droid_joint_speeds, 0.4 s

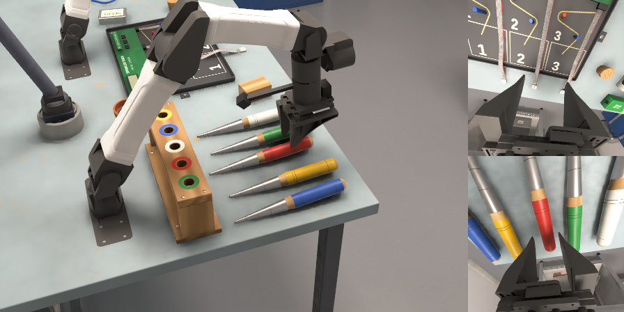R joints 2 37 71 69 90 2, 462 -283 855, 7 1 -100, -1 100 1, 45. L joints 0 25 72 82 89 1, 398 297 929, 0 -1 -100, -2 100 -1, 75. Camera 85 -1166 1650, 21 72 -66, 95 -31 -4

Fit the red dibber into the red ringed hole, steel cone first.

[0.00, 0.06, 0.26, -0.32, 0.00, -0.02, 0.40, 0.00, 0.00, 0.00, 0.00, 0.00, 0.00, 0.00]
